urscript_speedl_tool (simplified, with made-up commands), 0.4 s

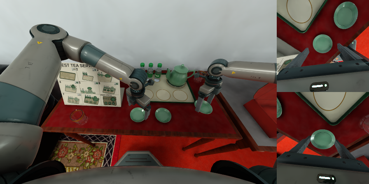R 421 517 315, 14 96 -24, 86 0 51, 106. L -4 516 282, 0 100 0, 71 0 -70, 128. Base. Head 0 50. Camera 590, 0 77 64, 100 0 0

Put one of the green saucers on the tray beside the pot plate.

right: speedl(in_tool([0.212, -0.006, -0.077, 0.00, 0.00, 0.00]), a=5)
right: rq_move(63)
left: speedl(in_tool([0.000, -0.001, 0.000, 0.00, 0.00, 0.00]), a=5)
left: rq_move(0)
set_base([0.000, 0.000, 0.000])
set_head([0.00, 0.00])
